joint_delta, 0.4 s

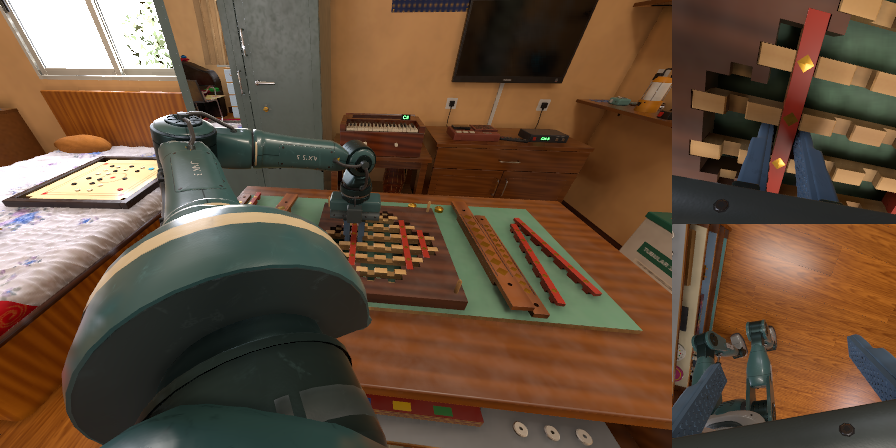R joints -7 130 35 98 -45 103 -151, 350 -329 1141, 0 0 -100, 0 -100 0, 110. L joints 51 103 -61 108 -85 79 66, 311 520 836, 0 0 -100, 86 -50 0, 20. Torso joints 285. Base. Head 66 35. Camera 65 80 1230, 34 75 -57, 91 -41 0

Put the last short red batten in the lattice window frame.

L504503511500506515499508 B500500500
